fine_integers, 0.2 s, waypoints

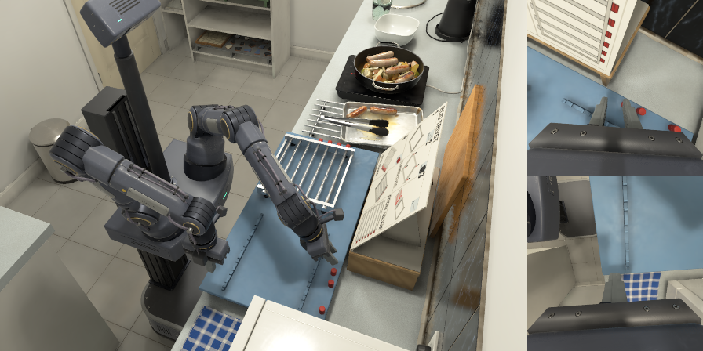R 332 -306 148, 0 0 -100, 100 1 0, 0. L 625 -135 115, 46 15 -87, 39 -92 4, 27. Base. Camera 744 -814 1164, -29 62 -73, 92 38 -5
33216,-30627,14795,22144,22283,-2,0,62477,-13530,11520,-29246,-6044,-7710,2710,0,0,0

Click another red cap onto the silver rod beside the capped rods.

33228,-30613,14786,22141,22281,-23,0,63400,-15914,10874,-28836,-5148,-8522,2710,0,-13,-5
